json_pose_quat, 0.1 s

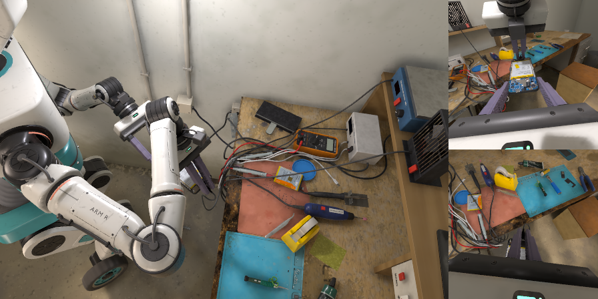R 369 -400 892, 15 -49 -86, -98 -21 -5, 10. L 337 -253 877, 19 -89 -41, -98 -21 1, 76. Camera 154 -689 1677, 35 39 -85, 80 -60 6
{"right": {"position": [0.369, -0.400, 0.892], "rotation": [0.148, 0.746, -0.611, 0.222], "gripper": 0.010}, "left": {"position": [0.337, -0.253, 0.877], "rotation": [0.343, 0.655, -0.527, 0.418], "gripper": 0.076}}

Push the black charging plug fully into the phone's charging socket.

{"right": {"position": [0.370, -0.406, 0.892], "rotation": [0.142, 0.749, -0.610, 0.215], "gripper": 0.000}, "left": {"position": [0.338, -0.258, 0.877], "rotation": [0.346, 0.653, -0.525, 0.422], "gripper": 0.066}}
